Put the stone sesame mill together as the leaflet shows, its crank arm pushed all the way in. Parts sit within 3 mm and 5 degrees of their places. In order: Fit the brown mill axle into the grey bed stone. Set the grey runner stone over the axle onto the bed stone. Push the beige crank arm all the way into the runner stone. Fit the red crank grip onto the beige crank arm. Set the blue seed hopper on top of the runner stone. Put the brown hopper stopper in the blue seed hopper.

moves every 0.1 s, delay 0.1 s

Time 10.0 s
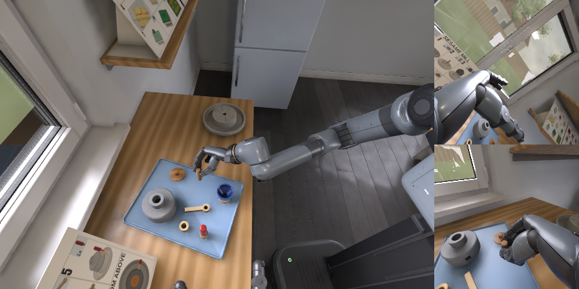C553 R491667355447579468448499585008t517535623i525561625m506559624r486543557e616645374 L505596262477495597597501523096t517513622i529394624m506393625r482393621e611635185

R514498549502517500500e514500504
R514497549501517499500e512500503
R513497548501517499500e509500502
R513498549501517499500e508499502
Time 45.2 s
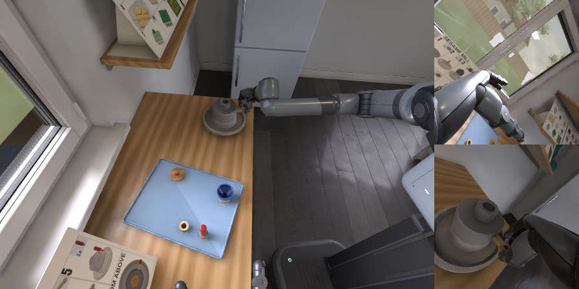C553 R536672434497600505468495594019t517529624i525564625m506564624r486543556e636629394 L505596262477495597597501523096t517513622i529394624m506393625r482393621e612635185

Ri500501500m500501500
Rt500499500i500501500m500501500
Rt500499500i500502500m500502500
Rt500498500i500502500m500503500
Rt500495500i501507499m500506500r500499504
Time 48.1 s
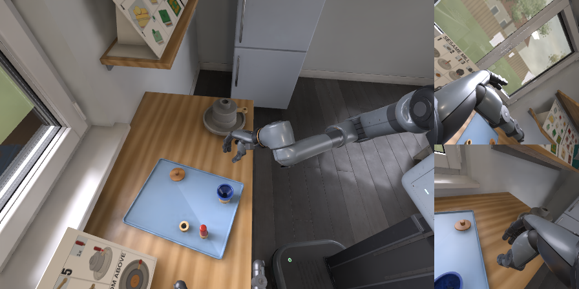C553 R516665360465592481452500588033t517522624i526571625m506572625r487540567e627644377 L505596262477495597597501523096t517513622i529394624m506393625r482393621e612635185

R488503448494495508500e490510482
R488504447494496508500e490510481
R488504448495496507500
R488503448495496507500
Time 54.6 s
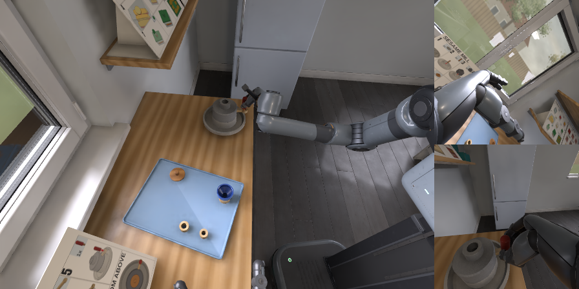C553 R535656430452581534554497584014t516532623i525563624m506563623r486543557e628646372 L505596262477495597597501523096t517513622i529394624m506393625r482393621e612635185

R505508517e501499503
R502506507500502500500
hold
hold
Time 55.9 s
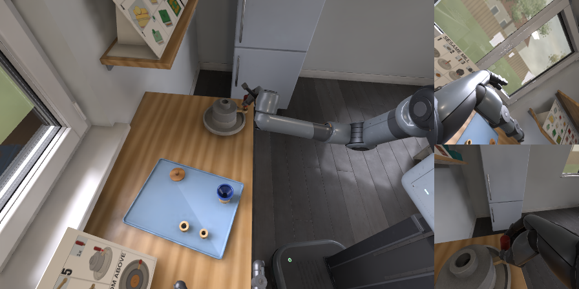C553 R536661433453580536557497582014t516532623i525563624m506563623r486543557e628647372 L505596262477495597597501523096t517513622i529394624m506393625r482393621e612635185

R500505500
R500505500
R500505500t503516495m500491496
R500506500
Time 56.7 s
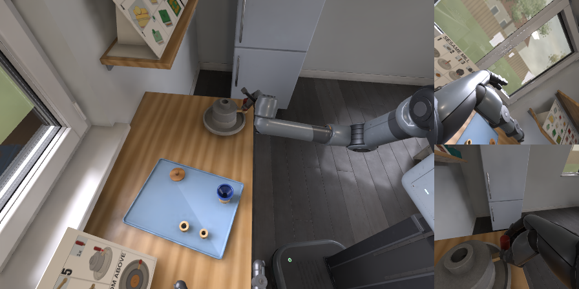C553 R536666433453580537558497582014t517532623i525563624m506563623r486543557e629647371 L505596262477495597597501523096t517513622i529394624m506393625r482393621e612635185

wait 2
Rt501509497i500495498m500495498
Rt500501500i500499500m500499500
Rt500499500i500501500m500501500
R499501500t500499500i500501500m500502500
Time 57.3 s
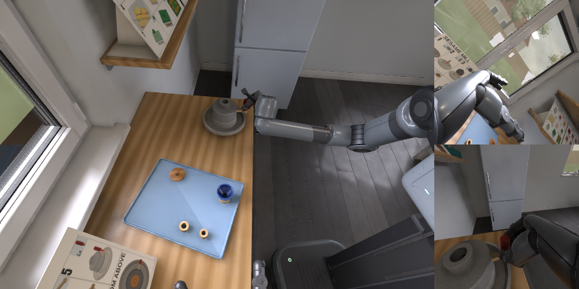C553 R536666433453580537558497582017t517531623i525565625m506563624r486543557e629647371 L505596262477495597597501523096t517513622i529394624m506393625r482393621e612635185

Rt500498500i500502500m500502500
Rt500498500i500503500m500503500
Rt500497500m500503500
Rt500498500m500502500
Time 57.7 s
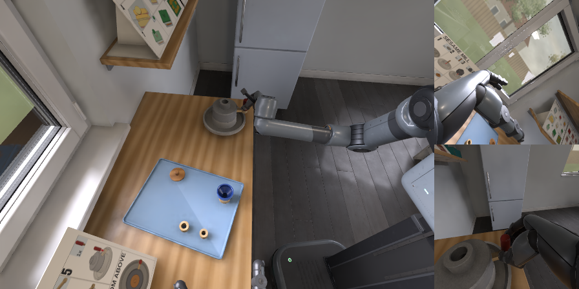C553 R536667433453580536558497582022t517528623i525568625m506567623r486543557e629647371 L505596262477495597597501523096t517513622i529394624m506393625r482393621e612635185

Rt500498500r500499503
Rt500498500m500500501r500498506
Rm500501501r500498507
Rr500499506
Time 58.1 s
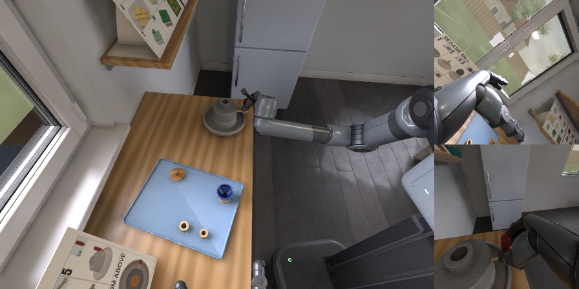C553 R536667433453580536558497582025t517526623i525568625m506568624r487541562e629647371 L505596262477495597597501523096t517513622i529394624m506393625r482393621e612635185

hold
Rr500500502
hold
R501495500500499500500t500494500i501506500m500505500
R501484500t500489500i501511500m500511500e501497506
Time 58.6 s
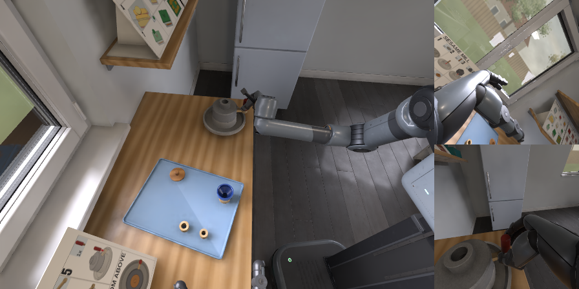C553 R536667433453580536557497582026t517525623i525568625m506568624r487541566e629647371 L505596262477495597597501523096t517513622i529394624m506393625r482393621e612635185

R500470500500497500500t500484500i501515500m500515500
R500457500500495500500t500483500i502517500m500517500
R500450498500493500500t500487500m500512500
R499447494500492499500t500493500e495492514
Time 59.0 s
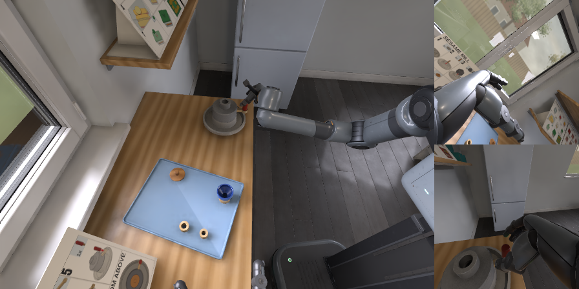C553 R536652433451580533553497585063t517507623i527587625m506587625r487541566e628645375 L505596262477495597597501523096t517513622i529394624m506393625r482393621e612635185

R498450487500491499500e493492514
R497454479499490500500e491494509
R496461469499490500500e489497505
R494469460500489500500e489498501
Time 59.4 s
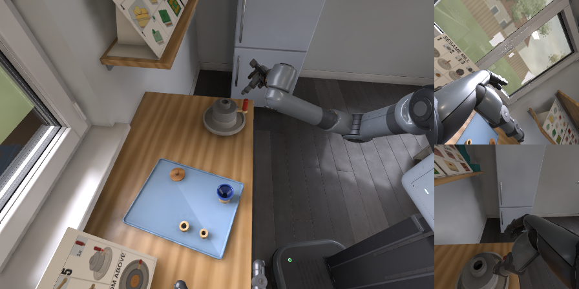C553 R535631425447581526540497591071t517503623i528591625m506590625r487541566e625643379 L505596262477495597597501523096t517513622i529394624m506393625r482393621e612635185

R493479454500489499500e490501498
R493488451499488499500e492502496
R493494450499488500500e494503494
R493498449499488500500e495504493
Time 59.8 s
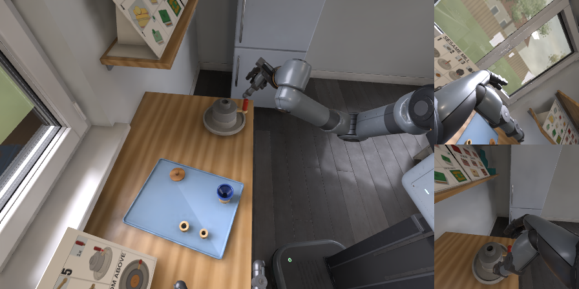C553 R531623405444581516524497597071t517503623i528591625m506590625r487541566e621643378 L505596262477495597597501523096t517513622i529394624m506393625r482393621e612635185

R492500449499488500500e493504493
R492501448499487500500e491503493
R492500449499487500500e490504491
R493500448499488499500e487509478
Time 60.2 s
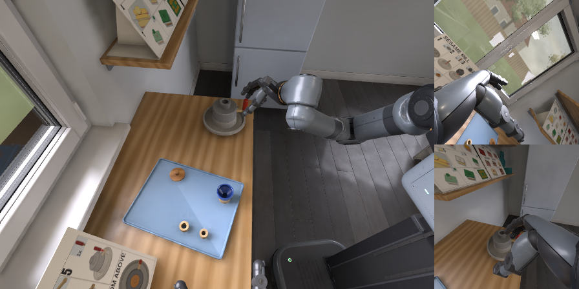C553 R527623383442581506506498600071t517503623i528591625m506590625r487541566e618645375 L505596262477495597597501523096t517513622i529394624m506393625r482393621e612635185

R493502448499488499500e487515462
R492504449499488500500e491517454
R492509450499488500500e499515453
R493516453500488500500e507510467
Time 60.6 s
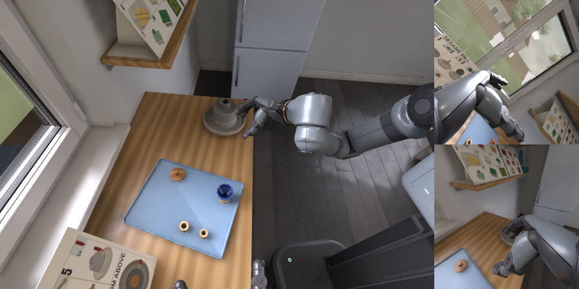C553 R523624360443582495489499599071t517503623i528591625m506590625r487541566e613651357 L505596262477495597597501523096t517513622i529394624m506393625r482393621e612635185

R494525458500489500500e516506485
R495536466499489500500e524503498
R496544475499490500500e531502505
R498549485499490500500e533500510
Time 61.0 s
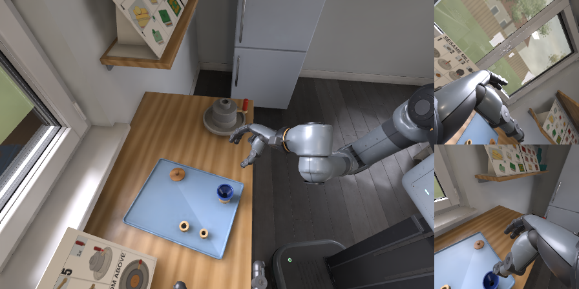C553 R520637343445582485472498596071t517503623i528591625m506590625r487541566e622653353 L505596262477495597597501523096t517513622i529394624m506393625r482393621e612635185

R499550492499491500500e533498513
R500549497499492500500e530496514
R501543500499494500500e523495512
R501533502499496500500
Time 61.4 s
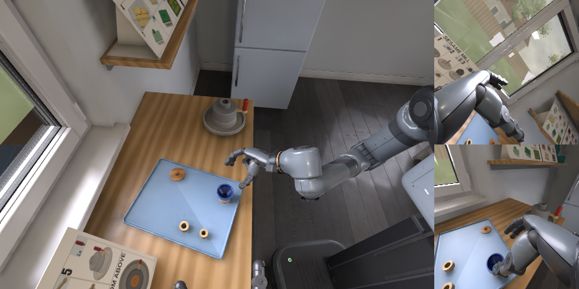C553 R519658339447582478460499592071t517503623i528591625m506590625r487541566e634652358 L505596262477495597597501523096t517513622i529394624m506393625r482393621e612635185

R500521502
R500509501500499500500
hold
hold
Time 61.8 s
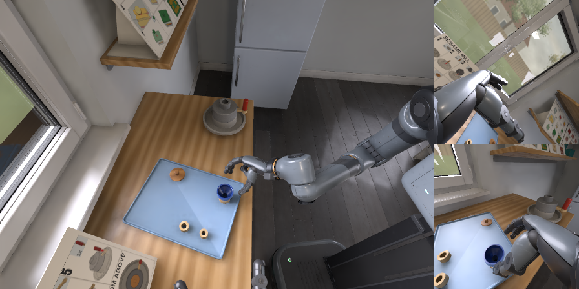C553 R519665339448582476457500591071t517503623i528591625m506590625r487541566e636651359 L505596262477495597597501523096t517513622i529394624m506393625r482393621e612635185

hold
hold
R496509498
R491518495
R488522493
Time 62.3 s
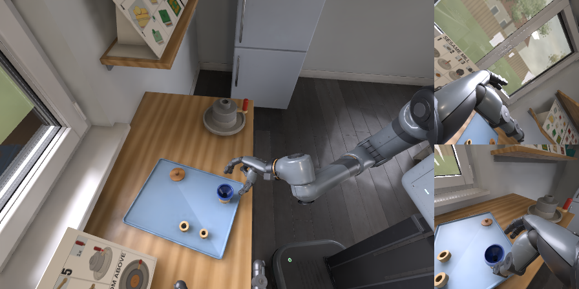C553 R518668339448582476458500591071t517503623i528591625m506590625r487541566e635651358 L505596262477495597597501523096t517513622i529394624m506393625r482393621e612635185

R486523492
R488520493
R492514495e492500500
R496507498e496499502
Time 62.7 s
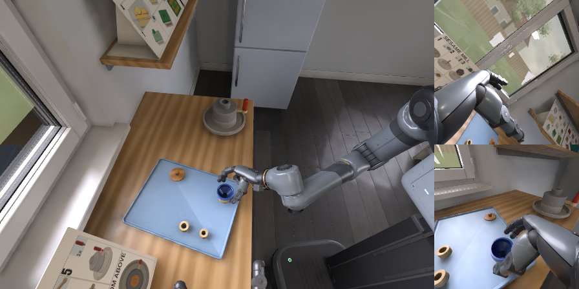C553 R513677336448582476458500591071t517503623i528591625m506590625r487541566e631652357 L505596262477495597597501523096t517513622i529394624m506393625r482393621e612635185

Re499500501
hold
Rt500505500i500497500m500497500
Rt500510500i499492500m500492500
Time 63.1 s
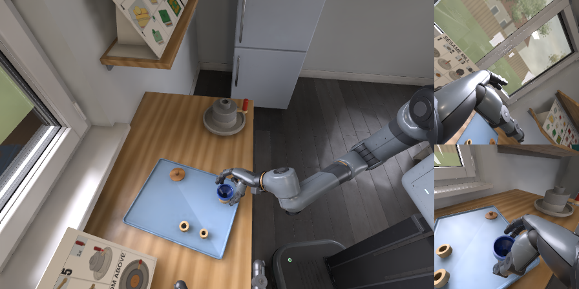C553 R512678336448582476458500591070t517504623i528590625m506590625r487541566e631652357 L505596262477495597597501523096t517513622i529394624m506393625r482393621e612635185

Rt500514500i499488500m500488500
Rt500512500i499488500m500488500
Rt500501500i500500499m500499500
Rt501508500i500499500m500498499r500500499
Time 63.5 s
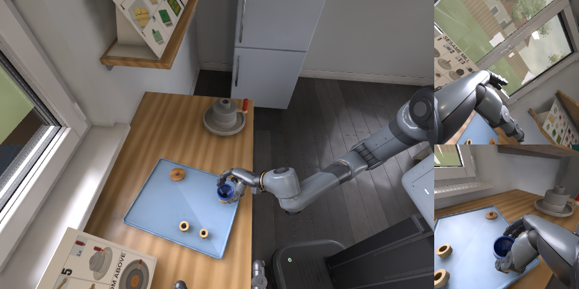C553 R512678336448582476458500591053t516511624i527581625m506581625r487541566e631652357 L505596262477495597597501523096t517513622i529394624m506393625r482393621e612635185

Rt501516498i500496499m500495498r500500497
Rt501519498i499493500m500493498
Rt501519497i499490499m500490498r500500497
Ri499489499m500489498r500500497
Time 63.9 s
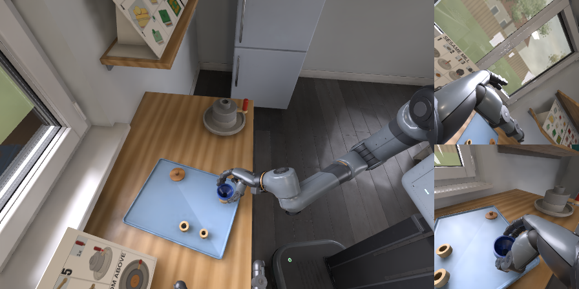C553 R512678336448582476458500591051t516514624i527582624m506582624r487541563e631652357 L505596262477495597597501523096t517513622i529394624m506393625r482393621e612635185

hold
Rr500500497
hold
R500498500r500501497
R500492500
R500484500
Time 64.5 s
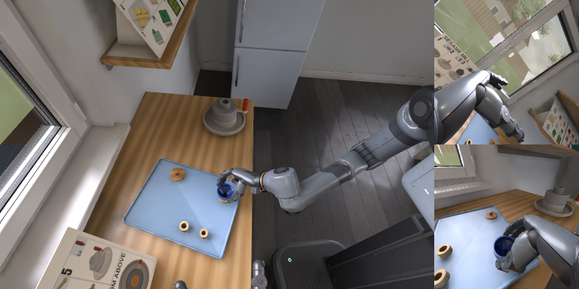C553 R512677336448582476458500591051t516514623i527581624m506581624r487542558e631652357 L505596262477495597597501523096t517513622i529394624m506393625r482393621e612635185

R500474500t502519497i499491499r500501499
R500467503
R500470519500502500500e496498507
R500478537500504500500e500497513
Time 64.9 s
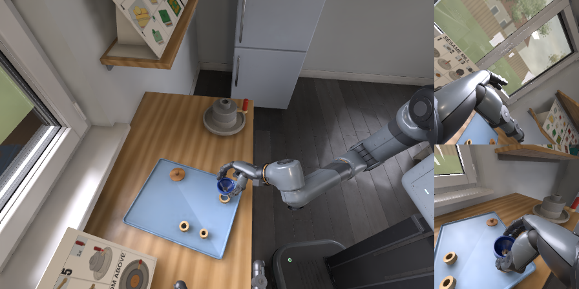C553 R512665339448582476459500591051t516514623i527581624m506582624r486543557e629652357 L505596262477495597597501523096t517513622i529394624m506393625r482393621e612635185

R500484547500506500500e503496514
R500487551500507500500e503496513
R500488550500508500500e502496512
R500488550500508500500e500496511
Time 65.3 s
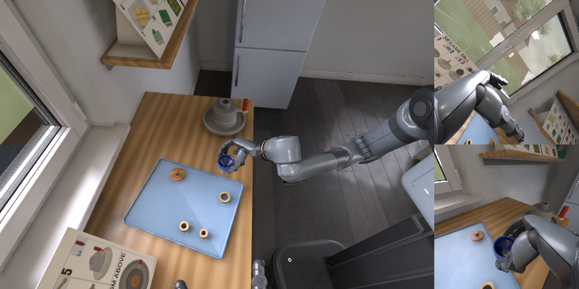C553 R513659360446582481468500595051t516514623i527581624m506582624r486543557e631650363 L505596262477495597597501523096t517513622i529394624m506393625r482393621e612635185

R500488549500508500500e499496510
R500489549501509500500e497496510
R500489550501510500500e495496510
R500489550500510500500e493496510
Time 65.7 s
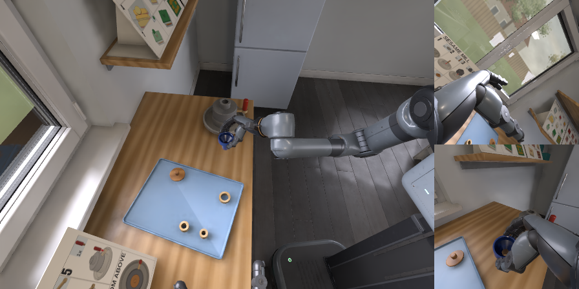C553 R513654382444582489480500598051t516514623i527581624m506582624r486543557e630648368 L505596262477495597597501523096t517513622i529394624m506393625r482393621e612635185

R500489549500509500500e492496510
R500488549500509500500e491495511
R500488549500509500500e490494511
R500488550501509500500e489493512
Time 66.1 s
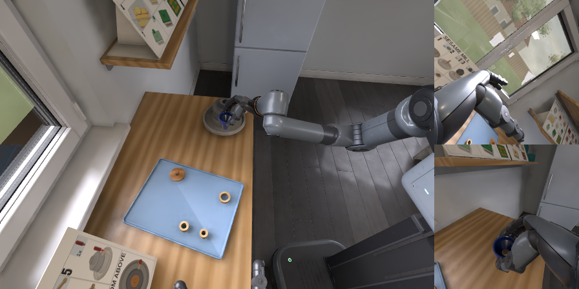C553 R514649404443582495493501600051t516514623i527581624m506582624r486543557e626646372 L505596262477495597597501523096t517513622i529394624m506393625r482393621e612635185

R500489549501508500500e488493513
R500489549501507500500e488492514
R499490547500506500500e489491513
R500492542500506500500e490491512
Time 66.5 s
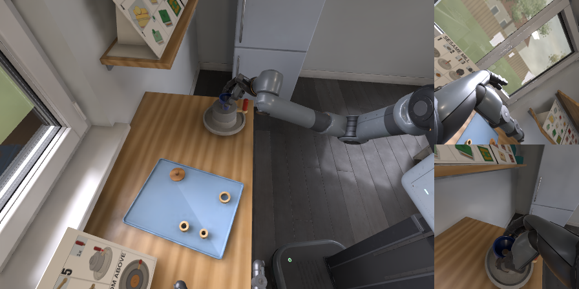C553 R514644425443582502504501600051t516514623i527581624m506582624r486543557e621643378 L505596262477495597597501523096t517513622i529394624m506393625r482393621e612635185

R500499530
R500505516501502500500
R501504506
R501501501
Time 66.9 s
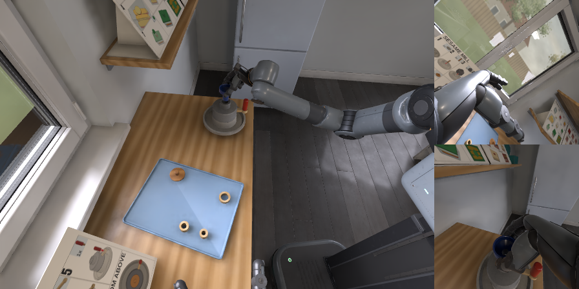C553 R515645434443582504508500600051t516514623i527581624m506582624r486543557e620641380 L505596262477495597597501523096t517513622i529394624m506393625r482393621e612635185

hold
hold
hold
R499502499
R499504499
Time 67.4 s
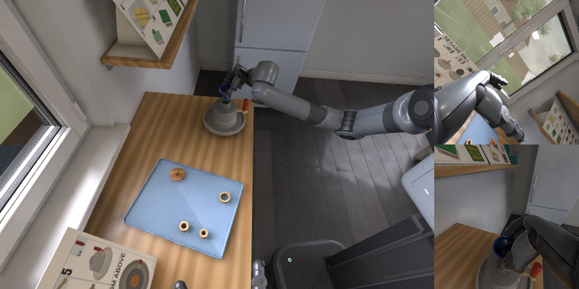C553 R515645434443582504508500600051t516514623i527581624m506582624r486543557e620642380 L505596262477495597597501523096t517513622i529394624m506393625r482393621e612635185

R498505498
R499505499
R500505500
R501506500
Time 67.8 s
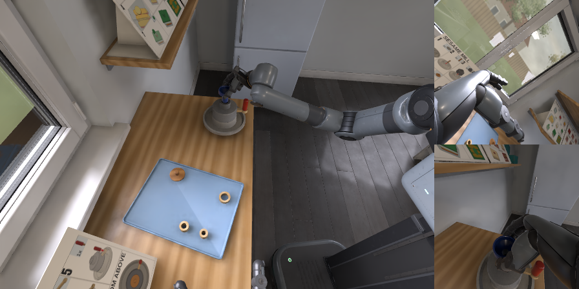C553 R514647433443582504508500600051t516514623i527581624m506582624r486543557e620642379 L505596262477495597597501523096t517513622i529394624m506393625r482393621e612635185

R500506500
R500505500
R500505499
R500505499
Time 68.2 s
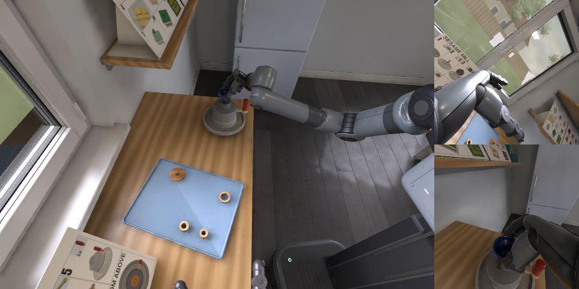C553 R514650433443582504508500600051t516514623i527581624m506582624r486543557e621643379 L505596262477495597597501523096t517513622i529394624m506393625r482393621e612635185

R500505500
R501505500
R501506500
R500506500
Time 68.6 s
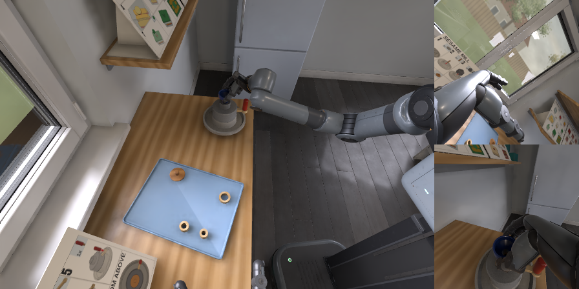C553 R514652433443582504508500600051t516514623i527581624m506582624r486543557e621643378 L505596262477495597597501523096t517513622i529394624m506393625r482393621e612635185

R500505500
R500505500
R500504500
R500504500500500500500
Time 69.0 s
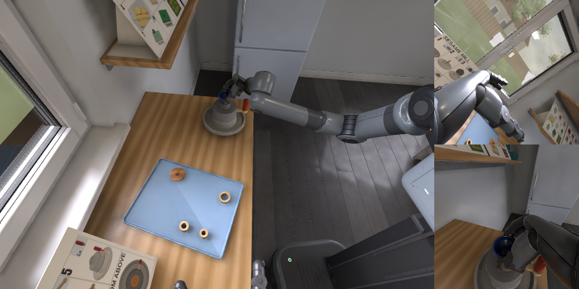C553 R514654433443582505508500600051t517514623i527581624m506581624r486543557e621643377 L505596262477495597597501523096t517513622i529394624m506393625r482393621e612635185

R500500500
hold
hold
hold
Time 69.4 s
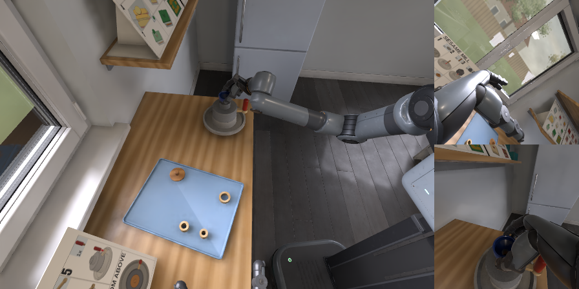C553 R514654433443582505508500600051t517514623i527581624m506581624r486543557e622643377 L505596262477495597597501523096t517513622i529394624m506393625r482393621e612635185

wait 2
Rt501510499i500495500m500495499
Rt500501500i500500501m500499500
R500500500t500499500i500501500m500501500
Rt500499500i500501500m500502500
Rt500498500i500502499m500502500
Rt500498500i500503500m500503500
Rt500495500i500504500m500504500r500499504
Ri500502500m500502500r500498506
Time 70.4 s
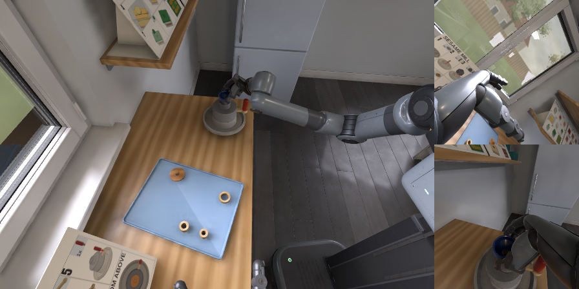C553 R514654433443582504508500600058t517510623i527585624m506585624r486543557e622643377 L505596262477495597597501523096t517513622i529394624m506393625r482393621e612635185

Rt500497500r500498507
Rt500499500r500499505
Rr500500504
hold
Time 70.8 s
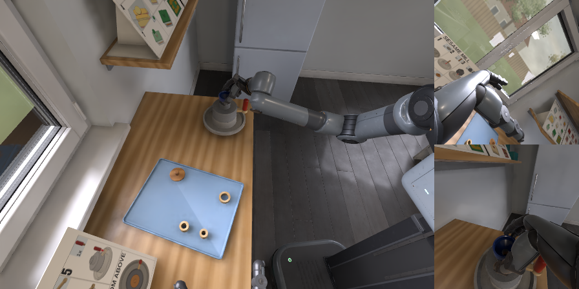C553 R514654433443582505508500600063t517507624i527586624m506587624r487540565e622643377 L505596262477495597597501523096t517513622i529394624m506393625r482393621e612635185

hold
R500488500
R499477499t500503500i500496500m500497500
R493475490501497499500t500509500i499491500m500492500
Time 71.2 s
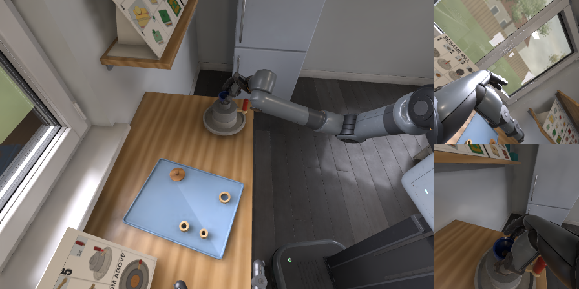C553 R514649433443582505508500600062t517507624i527586624m506586624r487541567e620643378 L505596262477495597597501523096t517513622i529394624m506393625r482393621e612635185

R487481479501493498500t500512500i499487500m500488500
R480492469502489496500t500511500i499488500m500488500
R476502462504486495500t500510500i500495500m500490500e490496503
R475508461504484494500t500502500i500496500m500495500
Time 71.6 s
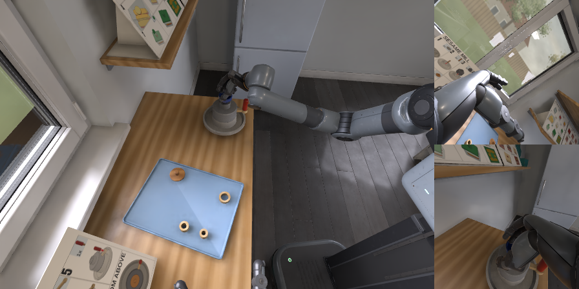C553 R506645421447585499493496600035t517520624i526572624m506572625r487541567e616641379 L505596262477495597597501523096t517513622i529394624m506393625r482393621e612635185

R476509463503483494500t500502500i500497500m500497500
R478508466503483494500t500500499i500499500m500499500
R479508467503483494500t501507499i500498500m500496499r500500499
R479508468504483494500t500499500i500501500m500499500r500499500
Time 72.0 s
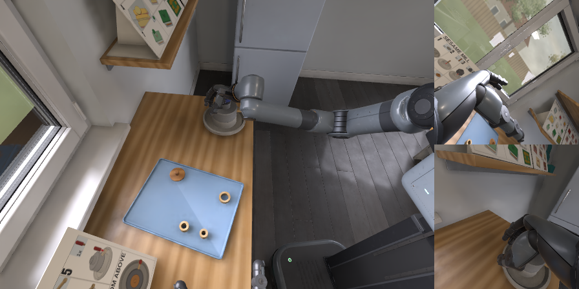C553 R496649406457590492468493594029t517523623i526570624m506569624r487541566e610640380 L505596262477495597597501523096t517513622i529394624m506393625r482393621e612635185

R479507468504483495500t500505499i500497499m500497499r500500499
R480506469503483495500t499500500i500499500m500502500r500500501
R481507468503483494500t500504500i500498500m500499500r500501500e484492502
R481507469503483494500t501508499i500497500m500497499r500500497e482491502
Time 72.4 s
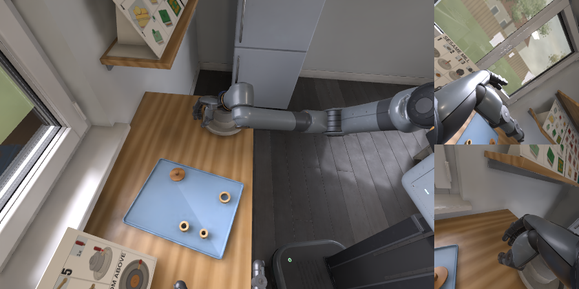C553 R487653393468594487445493583026t517526623i525568624m506568624r487540566e603637381 L505596262477495597597501523096t517513622i529394624m506393625r482393621e612635185

R479507468504483495500t500499501i500501501m500501501r500500501
R479508467504484495500r500500501
R479509466503483494500i500502500m500503501r500500502
R478511465503483494500
